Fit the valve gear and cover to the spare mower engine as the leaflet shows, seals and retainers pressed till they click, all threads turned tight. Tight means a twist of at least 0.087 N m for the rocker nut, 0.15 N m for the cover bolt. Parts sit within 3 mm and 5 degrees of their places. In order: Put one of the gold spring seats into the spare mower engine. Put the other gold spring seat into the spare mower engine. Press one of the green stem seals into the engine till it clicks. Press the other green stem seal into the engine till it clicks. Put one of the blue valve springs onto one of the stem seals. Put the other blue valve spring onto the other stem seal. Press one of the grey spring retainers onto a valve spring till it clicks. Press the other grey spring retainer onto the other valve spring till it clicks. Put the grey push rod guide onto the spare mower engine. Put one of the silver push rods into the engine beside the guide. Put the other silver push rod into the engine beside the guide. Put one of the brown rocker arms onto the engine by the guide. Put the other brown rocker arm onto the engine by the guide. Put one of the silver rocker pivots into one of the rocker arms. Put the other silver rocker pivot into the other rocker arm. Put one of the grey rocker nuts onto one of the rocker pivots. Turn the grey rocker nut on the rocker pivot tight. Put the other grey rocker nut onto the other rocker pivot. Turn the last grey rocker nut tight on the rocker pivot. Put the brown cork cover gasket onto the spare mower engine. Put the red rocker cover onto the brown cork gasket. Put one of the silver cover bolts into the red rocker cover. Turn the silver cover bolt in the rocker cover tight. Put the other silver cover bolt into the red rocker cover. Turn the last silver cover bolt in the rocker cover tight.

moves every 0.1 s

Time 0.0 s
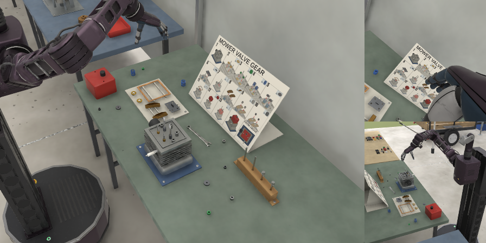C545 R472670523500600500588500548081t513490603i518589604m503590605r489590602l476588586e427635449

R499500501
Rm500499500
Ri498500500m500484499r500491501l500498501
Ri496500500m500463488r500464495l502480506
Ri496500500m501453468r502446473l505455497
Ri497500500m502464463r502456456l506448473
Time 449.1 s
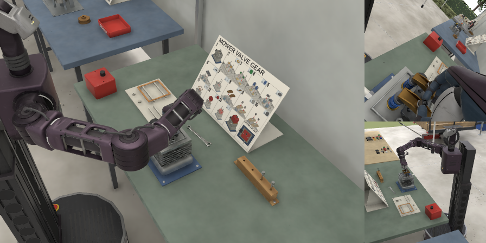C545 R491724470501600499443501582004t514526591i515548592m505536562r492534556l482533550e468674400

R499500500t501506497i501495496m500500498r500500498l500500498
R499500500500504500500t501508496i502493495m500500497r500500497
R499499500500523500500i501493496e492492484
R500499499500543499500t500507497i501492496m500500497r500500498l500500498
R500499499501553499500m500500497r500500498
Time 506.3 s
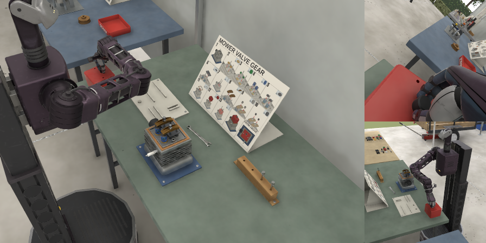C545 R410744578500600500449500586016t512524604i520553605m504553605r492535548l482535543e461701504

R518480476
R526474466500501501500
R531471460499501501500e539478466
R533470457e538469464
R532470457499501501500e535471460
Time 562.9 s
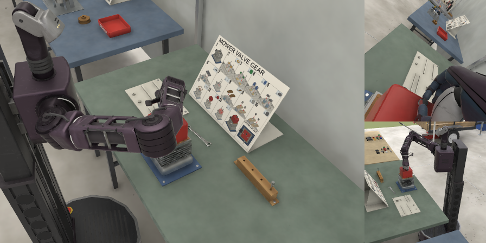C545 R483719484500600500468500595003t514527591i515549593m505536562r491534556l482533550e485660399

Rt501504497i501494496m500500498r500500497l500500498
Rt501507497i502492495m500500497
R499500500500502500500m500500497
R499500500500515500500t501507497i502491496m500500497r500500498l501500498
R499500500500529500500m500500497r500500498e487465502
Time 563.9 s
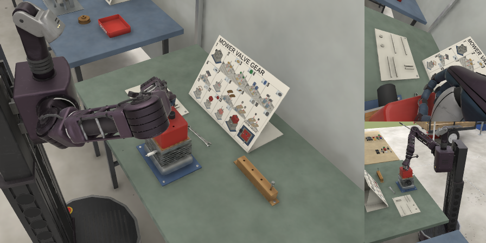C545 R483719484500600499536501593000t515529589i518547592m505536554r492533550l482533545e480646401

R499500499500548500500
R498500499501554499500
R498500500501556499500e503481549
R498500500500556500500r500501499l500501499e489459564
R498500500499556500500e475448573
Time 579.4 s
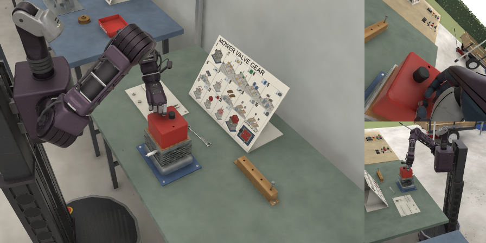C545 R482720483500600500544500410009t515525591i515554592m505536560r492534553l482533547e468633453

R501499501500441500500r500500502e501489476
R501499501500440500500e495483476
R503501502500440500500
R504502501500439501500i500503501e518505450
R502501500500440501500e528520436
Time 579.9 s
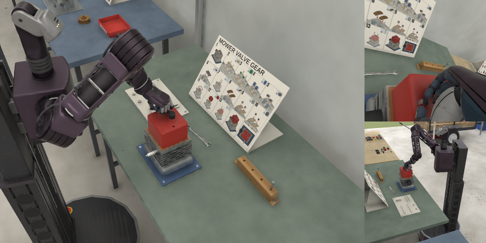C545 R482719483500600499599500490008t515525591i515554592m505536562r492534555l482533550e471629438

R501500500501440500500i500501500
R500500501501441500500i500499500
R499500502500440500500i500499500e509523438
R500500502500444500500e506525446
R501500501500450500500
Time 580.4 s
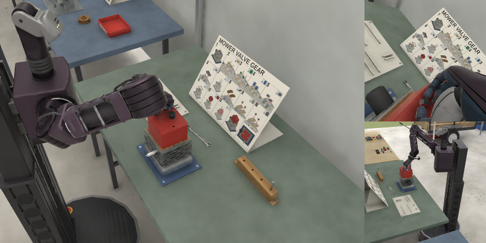C545 R482719483500600499562501579008t515525591i515554592m505536562r492534555l482533550e479640408

R500501501500456501500
R500499502500462501500e491485502
R501498503501469500500e500502496
R501499503501474499500
R500500501501475500500e519546477
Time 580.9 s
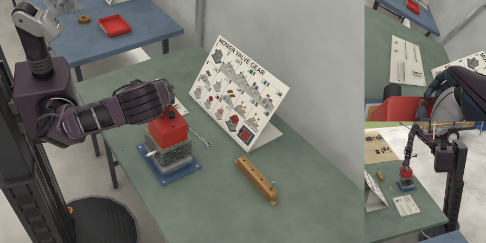C545 R482719484500600500506500600008t514525591i515554592m505536562r492534555l482533550e478641404

R499500500500476500500e518549480
R499500500500484500500
R499500501500492500500
hold
hold
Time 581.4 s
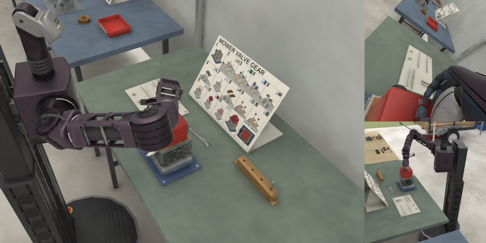C545 R483719484500600500483500598008t515525591i515554592m505536562r492534555l482533550e483654399

hold
hold
R499500501500497500500
R498500501500494499500t500505500i500495500
R499500501500495499500
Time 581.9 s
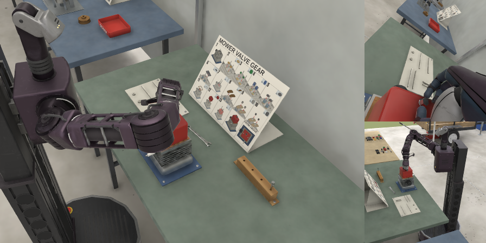C545 R482719484500600500479500598007t514525591i515553592m505536562r492534555l482533550e483656399

R499500501i500495500
R499500501500499500500i501495500
Rt500498499i500498499
Rt501501497i501496497m500500499r500500499
Rt501505496i502493495m500500497r500500497l500500498
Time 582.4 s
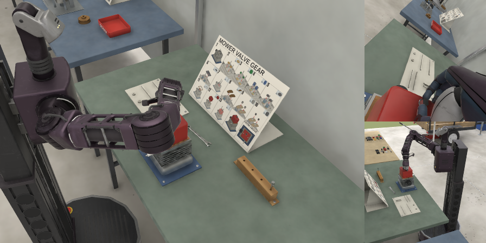C545 R483719484500600500477500597003t515528590i515549592m505536562r492534555l482533550e483656399

Rt501506497i502492495l501500498
R499500500500502500500t500507497i501490495m500500497
R499500500500512500500t500506498m500500497r500500498l501501498e494482503
R500500500499523500500r500500498
R500500499499529499500m500500497r500500498l500500498
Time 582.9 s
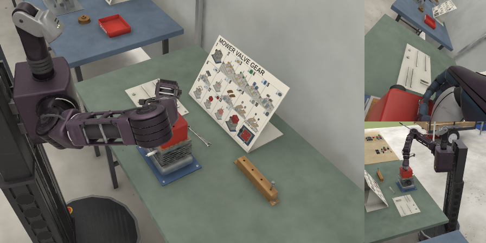C545 R483720484500600500491500600002t514529589i515548592m505537557r492534551l483534546e482650400

R499500499499531500500r500500498l500500498e487467512
R498500498500533500500m500500498r500500498e497495501
R499500499500536500500e509521493
R499500499501539499500m500501498r500501498l500501498e513526499
R499500499501547499500
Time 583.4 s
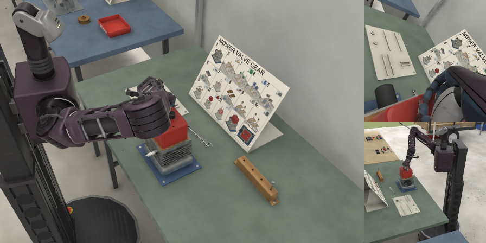C545 R483720484500600499546501589002t514529590i515548592m505537554r492534549l482534544e481648402

R499500499501555500500e509499535
R498500499501560500500e500477556
R497500500500562500500r499501499l500501500e486457573
R497499500499562499500e472452579
R498499500499563499500e465459576
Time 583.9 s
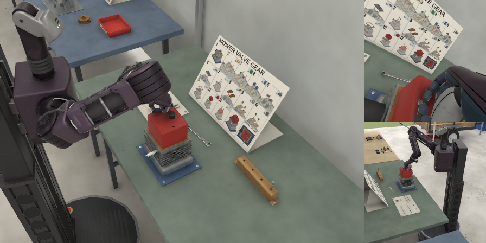C545 R482720483499600500599501511002t514529590i515548592m505538553r491535547l482535543e478636428

R498499500499562499500e465472566
R498499500500562499500
R498499501500562499500
R498500500500563500500e497511528
R498500500500562500500e491506527
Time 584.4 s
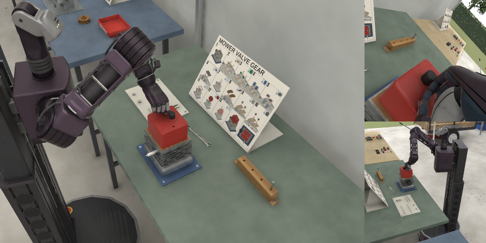C545 R482719483500600500560500420003t514528590i515547592m505538553r491535547l482536543e469632451

R498500501501561500500t502507497i502493496r500501500e487502527
R498500502501544499500t501503499i501498499
Rt499500500i500501500r500499500e495500509
R500500501500505500500t499497500i499503500r500499500
Rt500495500i499505500
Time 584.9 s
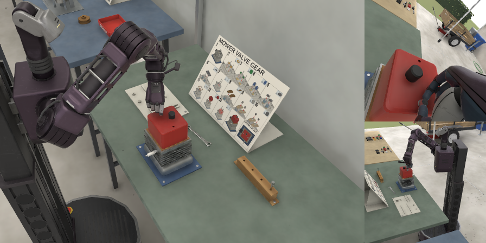C545 R481720483501600500505500400003t514527590i516548592m505538553r491535547l482536543e465633459

Ri499504500
Rt501500500i499504499m500499503r500500501l500499501
Rm500500505r500499505l501498504
R499500500500498500500m500500505r500499504l500499503
R500500499500482500500m500500505l500499504e504499492
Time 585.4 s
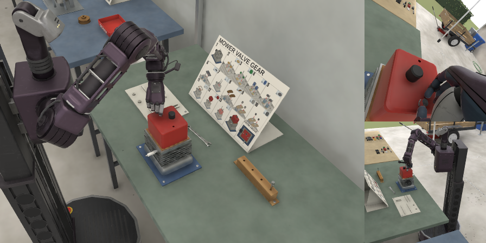C545 R481720483500600500504500400008t514525590i515554591m505537557r491534550l482534545e465633459

R500500499500460500500m500500504r500500502l500499503e510499482
R500499499500445500500m500500503e515501474
R501499500500440500500m500500502r500500502l501499502
R501499500500440500500r500500502e499487476
R501499501500440500500
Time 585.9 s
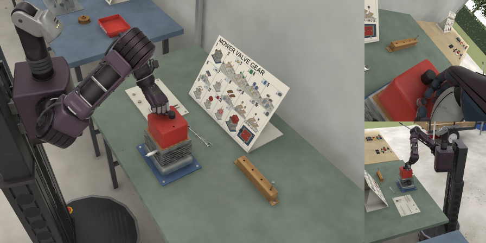C545 R481719482500600500578500437007t514525590i515552591m506537562r492534554l482532549e469631448

R504501502499439500500i500502501r500500502
R504502502499440501500e520508449
R502501501500440501500e527520437
R501500500501440500500
R500500500501439500500
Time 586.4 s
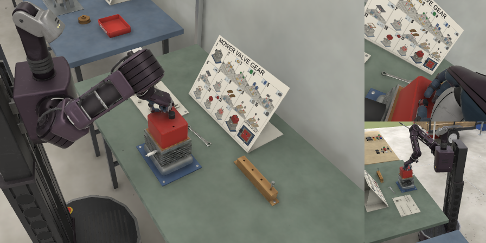C545 R483719483500600500594500533008t514525590i515554592m506537562r492534555l482532550e476634424

R499500501500440500500e508524438
R500500502500445500500e505523450
R501501502500450500500
R500501501500455501500
R500499502500466501500e486476511
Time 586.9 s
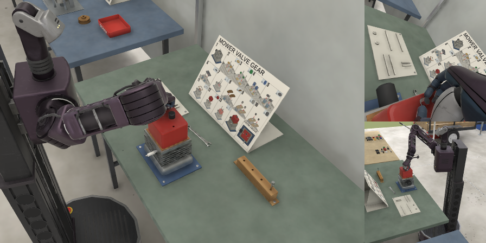C545 R482720483500600499532501595008t514525590i515554591m506537562r492534555l482532550e477638406

R501498503501475500500
R501499503501480499500
R501500501500480499500
R500500500500480500500e520547475
R499500500500481500500
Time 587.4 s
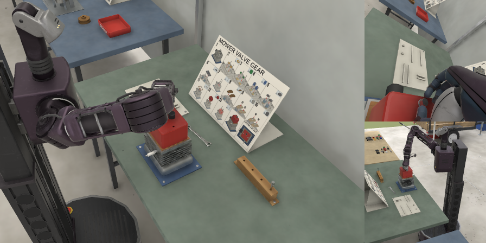C545 R483719484500600500494500600008t514525590i515554592m506537562r492534555l482532550e480646402

R499500501500488500500e509528490
hold
hold
hold
hold
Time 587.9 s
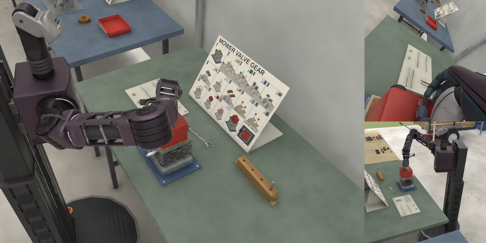C545 R483719484500600500484500599008t514525590i515554592m506537562r492534555l482532550e482653399

R498500500500493500500
R498500501500488500500t500505500i500495500
R499500501500490501500
Ri500495500
Rt500497500i501495500
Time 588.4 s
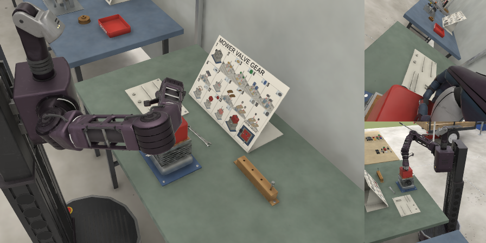C545 R482719484499600500473500596002t514529590i515550592m506537562r492534555l482532550e484657399

Ri500499500
Rt501500499i501497498r500500499
Rt501505498i501494496m500500497r500500498l500501498
Rt501508496i502492495r500500497l501500498
Rt500506497l501500498
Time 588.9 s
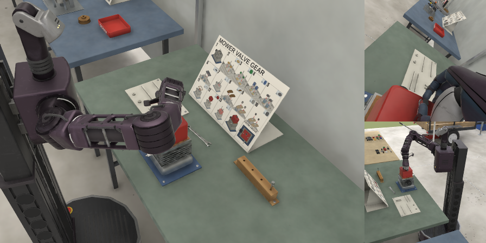C545 R482720484499600500473500596002t515528589i516549592m506537560r492534554l482533548e484657399

Rt500507497i501491495m500500497r500500498l501500498
R499499500500502499500r500500498l500500498
R499499500500512499500m500500497r500500498l500500498
R500500500499524499500i502491495m500500497r500500498l500500498e489467505
R500500500499532500500r500500498
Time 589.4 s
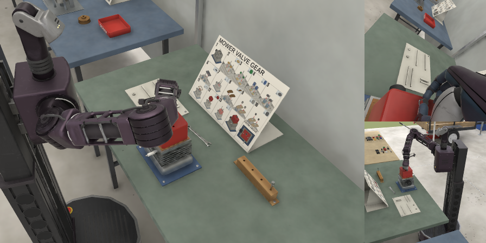C545 R483720484500600500493500600002t514529589i515549592m506537555r492533550l482533545e482652400

R499500499500533500500e483456517
R498500499500531500500m500501498r500501498l500501499e492482506
R498500499500529500500e504510495
R499500499500530500500e511525492
R499500499500538500500
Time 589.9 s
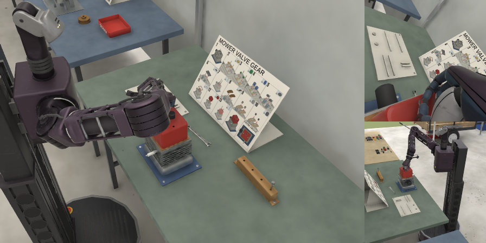C545 R483720484500600500544501590002t514529589i516549592m506538553r492534548l482534544e480646402

R499500499500548500500r500501499l500501499
R498499499500555499500e507493539
R498499500500556499500e500479554
R498499500500555499500e486462566
R498499500500556500500e478460568
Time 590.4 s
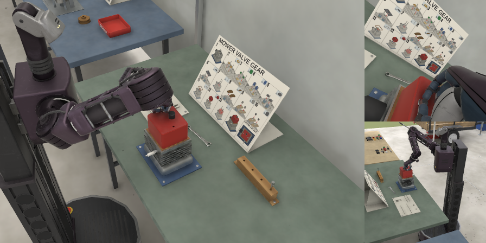C545 R483720483499600500598501521002t514529590i516548592m506538553r492535547l482535543e481641421

R498499500499556499500e472465566
R498499500499555499500e468473560
R498499500500556499500e472483552
R498499500500557500500e489501537
R498499500500556500500
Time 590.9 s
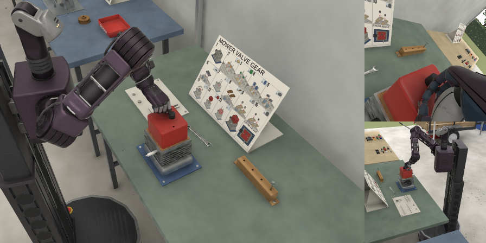C545 R482719483501600500575500433002t514528590i516547592m506538553r492535547l482535543e469631447

R498500500500556501500t502508497i501491495r499501499e496509525
R499500501500555500500e488502526
R498500501500552500500t502508497i501494497e485500525
R499500501501536500500t501503499i501498499r501500500
R500500501501516500500t499499500i500501500e496500507
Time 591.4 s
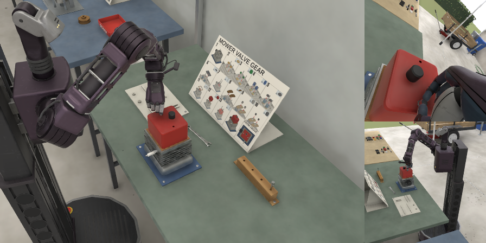C545 R481719483500600500506500400003t514528590i516547592m506538553r492536547l482535543e465633458

Rt499497500i500503500
Rt500495501i500504500
Rt501496500
Rt500499500i499504500m500499502r500499502l500500501
Rt500501500m500499505r500497503l501498502
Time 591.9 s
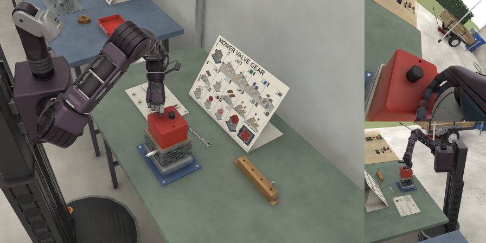C545 R482720483500600500505500400009t514524590i515552592m506537554r492535548l482535543e465633459

R499500500500497500500t500502500m500498506r499499505l500498504
R499500499499480500500m500499506r499499503l500499503e505500492
R500499499499458501500m500500504r500500502l500500502e512500481
R500499500500444501500m500501503r500500502l500500501e517501472
R501499500501440500500l500500501
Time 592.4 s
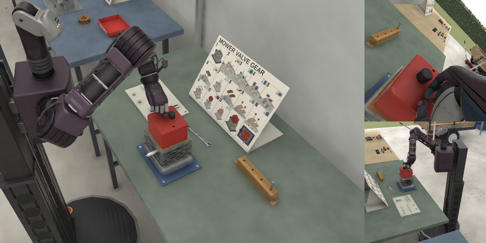C545 R482719483499600500558500418008t514525591i515553592m506537561r492534553l482533547e469633453

R500500501501440499500r500500502l500500501e497486476
R502500502500439499500i500501500r500500502l500500501
R504502502499440501500l501500501
R503501501500440502500i500503501l501500501e522510445
R501500500500439501500i500501500r500500501l500500501e527520434
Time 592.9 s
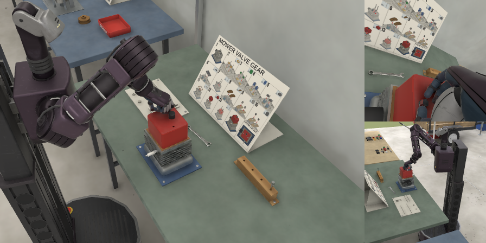C545 R482719483499600499600501496008t514525591i515554592m506537562r492534555l482533549e472630436

R501500500501440500500l500500501
R500500501501441500500l500500501
R499500502500441500500e509524438
R500500502500446500500e505522452
R501501501500452501500
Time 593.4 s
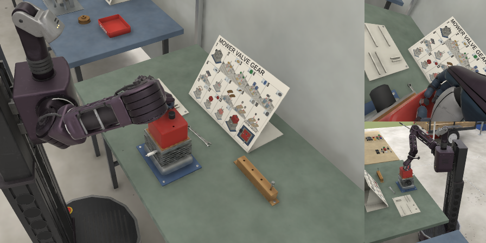C545 R482720483500600499558501582008t514525591i515554591m506537562r492534555l482533550e479640408

R500501501500457501500
R500499502501466500500e492486504
R501498503501473499500e503507494
R501499502501476500500
R500500501500475500500e519548476
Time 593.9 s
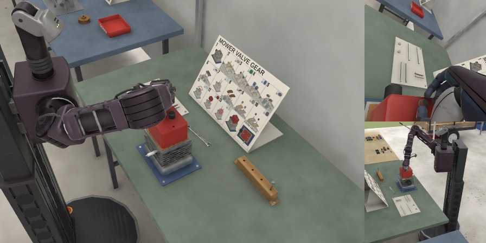C545 R483719484500600500500500600008t514525591i515554591m506537562r492534555l482533550e478642404

R499500500500477500500
R499500501500485500500
hold
hold
hold
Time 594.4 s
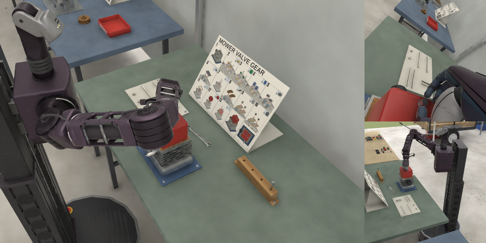C545 R483719484500600500483500599008t514525591i515554591m506537562r492534555l482533550e483653400

R499500500
hold
R499500500500499500500
R499500501500495500500
R499500501500492500500
